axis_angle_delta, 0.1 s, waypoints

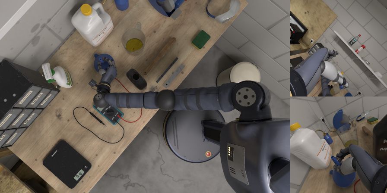R 622 -479 98, 43 -75 -50, -87 -49 0, 13, tips 15 31 124, 24 59 126, 7 60 125, -10 40 59, -21 40 54. L 360 53 689, 6 -99 -8, -100 -6 -7, 96, tips 15 12 123, 21 -106 124, 4 -106 125, -13 -107 122, -28 -104 102. Camera 436 -205 1198, -2 -7 -100, -100 8 1

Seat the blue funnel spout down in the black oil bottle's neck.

right position: -0.3 0.4 3.9; rotation: 0.01 -0.12 -0.99 0.9; gripper: 0.0; thumb: 0.0 0.7 -0.2; index: -0.1 -0.2 -0.1; middle: 0.0 -0.4 -0.2; ring: 0.0 0.1 -0.1; little: 0.0 0.0 0.0
left position: 0.0 0.0 0.0
